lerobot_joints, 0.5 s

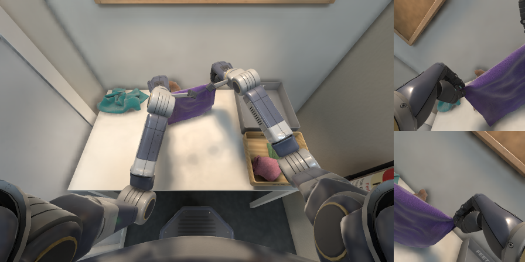R joints 23 43 -49 80 21 -47 12, 673 -77 1021, 40 14 -91, 85 30 42, 0, tips 15 39 124, 22 46 124, 4 50 126, -13 47 122, -28 49 109. L joints -20 22 2 98 -31 -65 30, 597 131 1019, 41 10 -91, -88 -21 -42, 2, tips 15 -33 125, 21 -51 126, 3 -49 126, -13 -47 122, -28 -49 109. Torso joints 662. Base. Head 0 58. Camera 103 -1 1508, 53 0 -85, 0 -100 0
{"right_j1.pos": 22.5, "right_j2.pos": 43.1, "right_j3.pos": -49.1, "right_j4.pos": 79.6, "right_j5.pos": 21.4, "right_j6.pos": -46.8, "right_j7.pos": 12.2, "right_grip.pos": 0, "right_thumb_x.pos": 15.0, "right_thumb_y.pos": 38.5, "right_thumb_z.pos": 123.8, "right_index_x.pos": 21.8, "right_index_y.pos": 45.5, "right_index_z.pos": 123.6, "right_middle_x.pos": 3.6, "right_middle_y.pos": 50.1, "right_middle_z.pos": 125.6, "right_ring_x.pos": -12.8, "right_ring_y.pos": 47.2, "right_ring_z.pos": 121.9, "right_little_x.pos": -27.8, "right_little_y.pos": 49.0, "right_little_z.pos": 109.1, "left_j1.pos": -19.7, "left_j2.pos": 21.7, "left_j3.pos": 1.8, "left_j4.pos": 97.8, "left_j5.pos": -31.0, "left_j6.pos": -64.9, "left_j7.pos": 30.0, "left_grip.pos": 2, "left_thumb_x.pos": 14.6, "left_thumb_y.pos": -33.3, "left_thumb_z.pos": 124.6, "left_index_x.pos": 21.1, "left_index_y.pos": -50.8, "left_index_z.pos": 125.8, "left_middle_x.pos": 3.4, "left_middle_y.pos": -49.5, "left_middle_z.pos": 126.4, "left_ring_x.pos": -12.5, "left_ring_y.pos": -47.3, "left_ring_z.pos": 121.6, "left_little_x.pos": -27.9, "left_little_y.pos": -48.6, "left_little_z.pos": 109.3, "t1.pos": 661.7, "forward.pos": 0.0, "left.pos": 0.0, "turn_left.pos": 0.0, "pan.pos": -0.1, "tilt.pos": 58.0}

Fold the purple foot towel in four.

{"right_j1.pos": 25.3, "right_j2.pos": 38.4, "right_j3.pos": -50.1, "right_j4.pos": 82.7, "right_j5.pos": 19.9, "right_j6.pos": -45.8, "right_j7.pos": 10.7, "right_grip.pos": 0, "right_thumb_x.pos": 16.5, "right_thumb_y.pos": 52.7, "right_thumb_z.pos": 118.1, "right_index_x.pos": 20.3, "right_index_y.pos": 39.2, "right_index_z.pos": 120.6, "right_middle_x.pos": 4.4, "right_middle_y.pos": 44.1, "right_middle_z.pos": 122.5, "right_ring_x.pos": -12.8, "right_ring_y.pos": 47.2, "right_ring_z.pos": 121.9, "right_little_x.pos": -27.7, "right_little_y.pos": 48.9, "right_little_z.pos": 109.1, "left_j1.pos": -21.0, "left_j2.pos": 17.4, "left_j3.pos": 1.1, "left_j4.pos": 99.2, "left_j5.pos": -33.1, "left_j6.pos": -63.4, "left_j7.pos": 33.5, "left_grip.pos": 0, "left_thumb_x.pos": 17.1, "left_thumb_y.pos": -52.4, "left_thumb_z.pos": 117.9, "left_index_x.pos": 20.1, "left_index_y.pos": -39.5, "left_index_z.pos": 121.3, "left_middle_x.pos": 4.3, "left_middle_y.pos": -42.5, "left_middle_z.pos": 122.6, "left_ring_x.pos": -12.6, "left_ring_y.pos": -47.3, "left_ring_z.pos": 121.6, "left_little_x.pos": -27.9, "left_little_y.pos": -48.6, "left_little_z.pos": 109.3, "t1.pos": 661.7, "forward.pos": -0.1, "left.pos": -0.1, "turn_left.pos": 0.0, "pan.pos": -0.1, "tilt.pos": 58.0}
